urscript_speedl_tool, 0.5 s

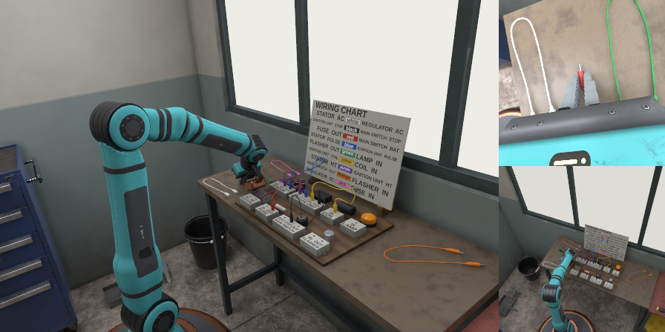R -92 641 1363, -29 82 50, 87 0 50, 10. Base. Camera 658, -4 39 92, 100 10 0

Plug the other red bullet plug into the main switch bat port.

speedl(in_tool([0.027, 0.000, -0.060, 0.00, 0.00, 0.00]), a=5)
rq_move(255)
set_base([0.000, 0.000, 0.000])
